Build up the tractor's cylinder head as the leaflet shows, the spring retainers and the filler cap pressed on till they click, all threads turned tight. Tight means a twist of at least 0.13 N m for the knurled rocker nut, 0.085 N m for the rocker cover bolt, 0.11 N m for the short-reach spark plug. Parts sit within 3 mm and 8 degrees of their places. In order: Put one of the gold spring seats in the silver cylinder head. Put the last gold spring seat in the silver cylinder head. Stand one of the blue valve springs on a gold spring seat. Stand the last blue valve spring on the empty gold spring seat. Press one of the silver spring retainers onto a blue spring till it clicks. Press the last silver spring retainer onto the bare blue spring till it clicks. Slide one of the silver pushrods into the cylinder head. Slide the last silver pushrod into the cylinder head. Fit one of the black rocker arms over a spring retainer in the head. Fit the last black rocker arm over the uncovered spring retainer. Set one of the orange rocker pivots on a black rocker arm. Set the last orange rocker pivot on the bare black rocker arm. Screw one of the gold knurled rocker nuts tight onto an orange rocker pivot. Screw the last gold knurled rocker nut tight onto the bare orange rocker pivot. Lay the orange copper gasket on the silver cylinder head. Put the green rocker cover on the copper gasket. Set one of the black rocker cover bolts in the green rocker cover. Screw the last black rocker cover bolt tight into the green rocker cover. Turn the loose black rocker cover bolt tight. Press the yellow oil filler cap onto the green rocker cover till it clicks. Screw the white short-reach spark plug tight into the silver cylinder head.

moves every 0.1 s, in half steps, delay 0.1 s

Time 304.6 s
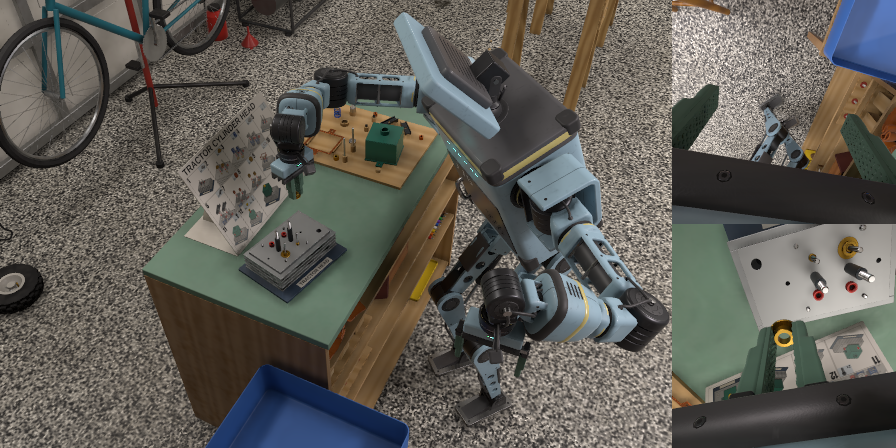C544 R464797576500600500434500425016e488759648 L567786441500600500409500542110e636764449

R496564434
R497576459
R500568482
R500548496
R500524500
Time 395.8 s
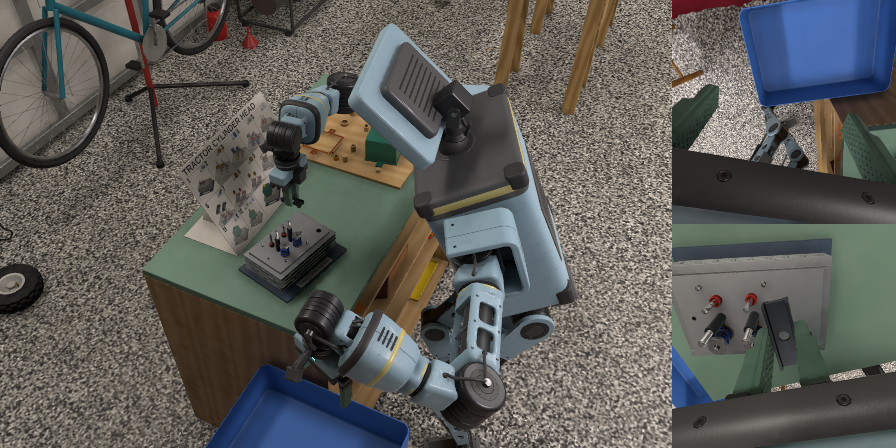C544 R458803577500600500554499584020e495761644 L486786431500600500435500576110e552764409

R456510415499520502500e475494407
R463510432499516502500e485492424
R476514458499510502500
R487522481
R495518496500502500500
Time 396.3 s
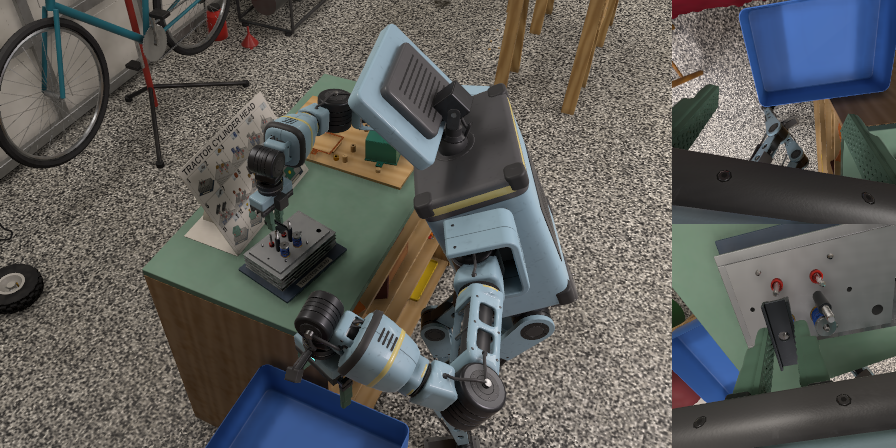C544 R450807562500600500564500577020e491761627 L486786431500600500435500576110e552764409

R498506499
hold
hold
hold
R503506499
R505512498
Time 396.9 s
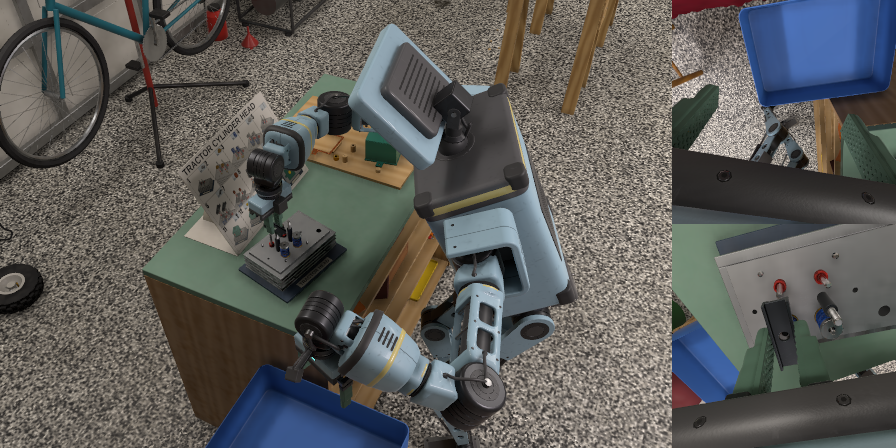C544 R450808562500600500564500576020e491762626 L486786431500600500435500576110e552764409

R504518500
R502522501
R500528500
R500528500
R500524500
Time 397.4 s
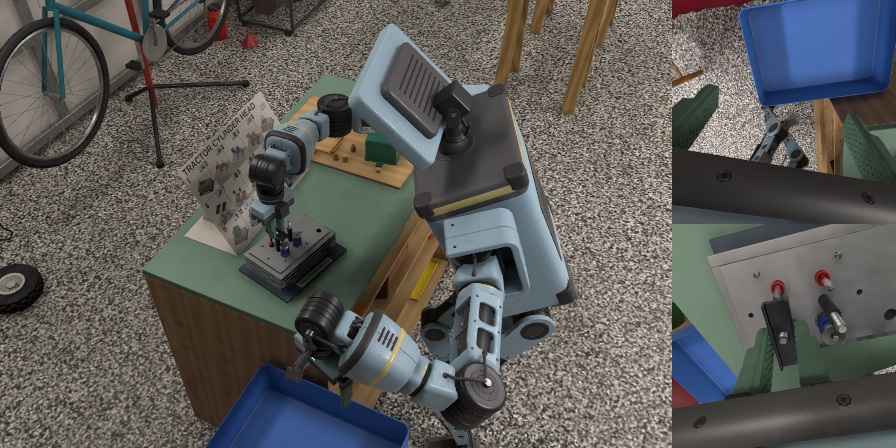C544 R451814561500600500565500576020e491766627 L486786431500600500435500576110e552764409

R500516500
R500510500
hold
hold
R500502500500500500510
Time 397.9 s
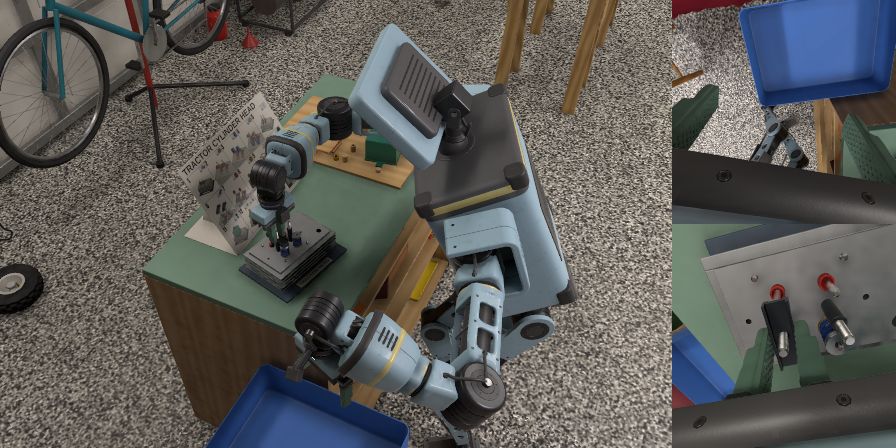C544 R451817561500600500564500576020e491767627 L486786431500600500435500576110e552764409

hold
hold
hold
R500488500
R500468500
R502448501500500500540
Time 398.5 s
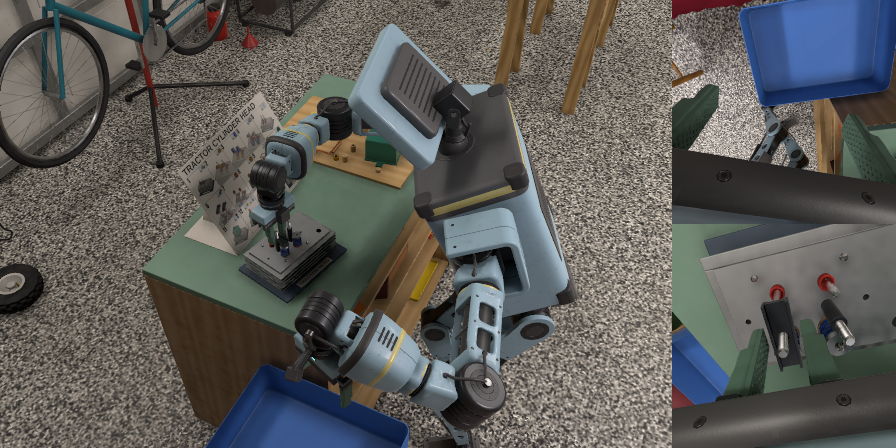C544 R451816561500600500564500576030e491767627 L486786431500600500435500576110e552764409

R505440504498500499540
R511450518500498500537e505470522
R523474540500494500500
R537494562500490500500
R550506581500486500500
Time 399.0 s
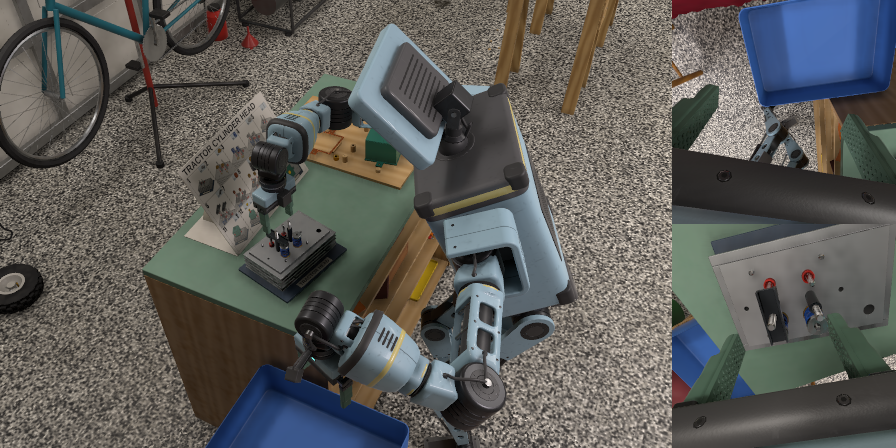C544 R453804565500600500563500578076e492760632 L486786431500600500435500576110e552764409

R556508588500486500500
R559508592501486498500e539508600
R557508591501484498500e545504596
R557508591501484498500
R559510592501484498500
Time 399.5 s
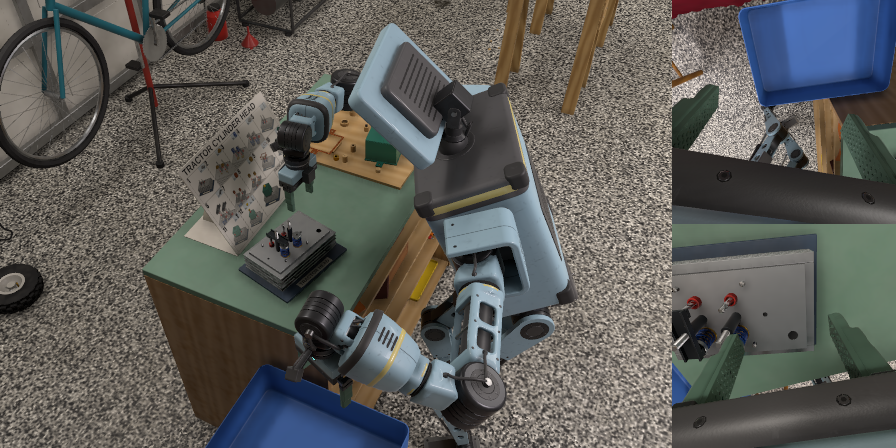C544 R468806588499600500552501585076e501763657 L486786431500600500435500576110e552764409

R559508592501484498500
R557508591501486498500
R557508591501486498500
R557508591500484500500
R557508591500484500500e596498569
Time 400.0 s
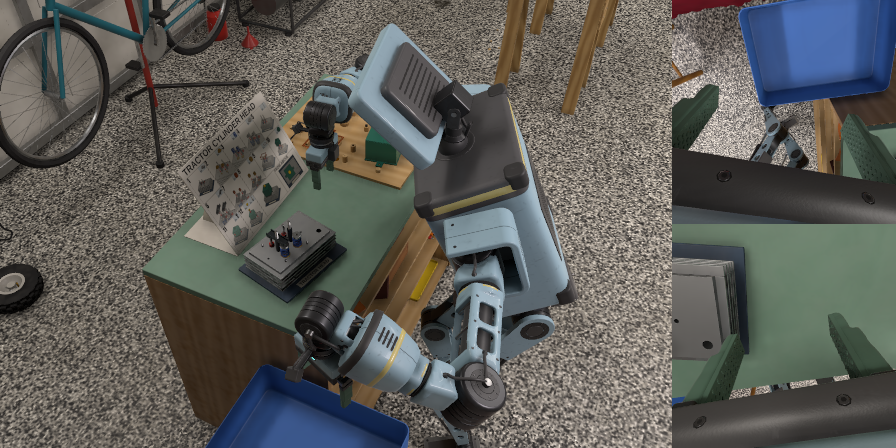C544 R483808613500600500539500592076e519766680 L486786431500600500435500576110e552764409

R558508589501486498500
R558508589501486498500
R557508591501484498500
R557508591500484500500
R559508592500486500500
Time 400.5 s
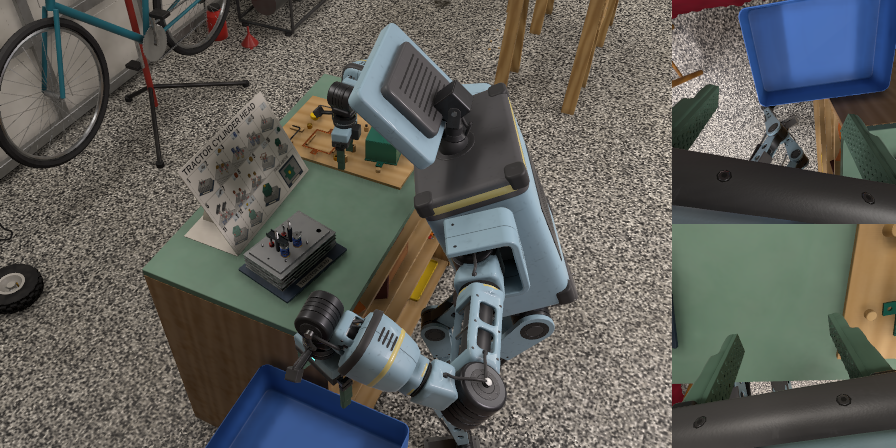C544 R499810637500600500526500597076e547766696 L486786431500600500435500576110e552764409

R559508592500486500500
R557508591501484498500
R558508589501484498500
R558508589500486500500e613496489
R557508591500486500500
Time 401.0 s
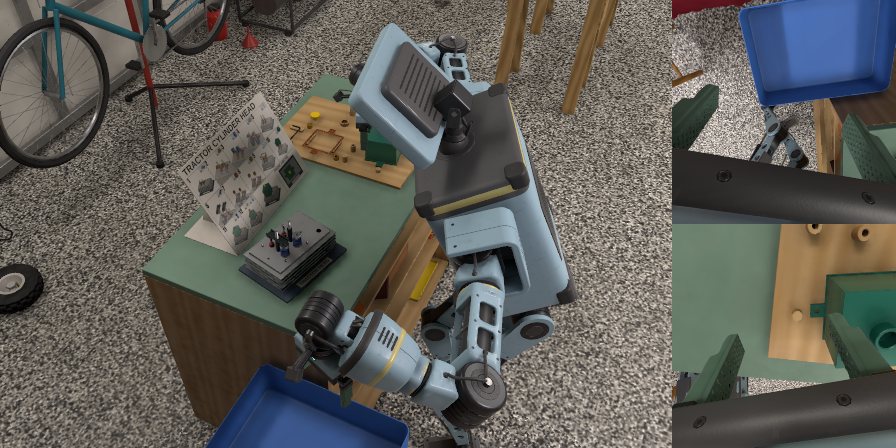C544 R514812661500600500512500599076e581763700 L486786431500600500435500576110e552764409

R557506591500484500500
R559508592503484499500
R557508591502484501500e578496470
R557508591500484500500e566500471
R557510591500484500500e555500473
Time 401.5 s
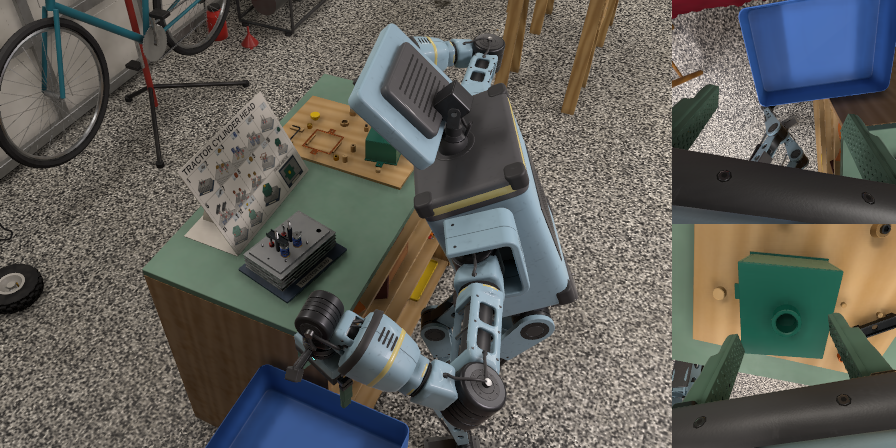C544 R531815688500600499496501600076e610762692 L486786431500600500435500576110e552764409

R557512591503484499500e549500475
R555526585503486499500
R548544577500488500500
R539564562500490500500
R526580543502492501500e506510496
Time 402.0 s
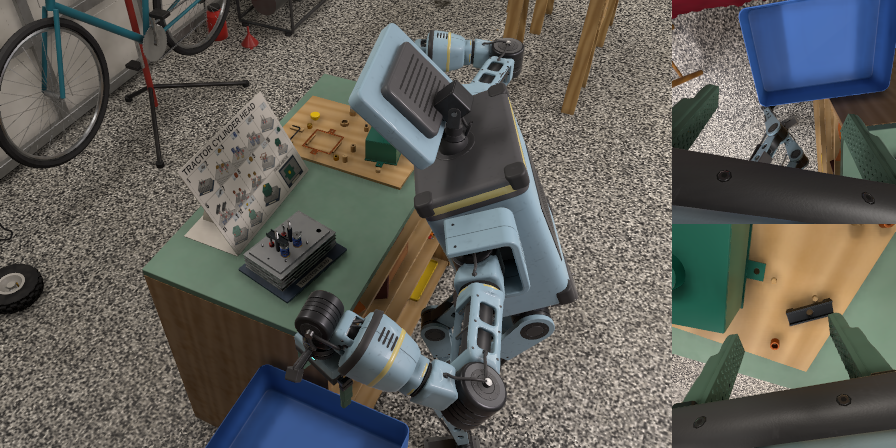C544 R545821709500600499485501599076e619762688 L486786431500600500435500576110e552764409

R515578525e500514500
R507560510e494510504
R501536503e496504503
R498514499
hold
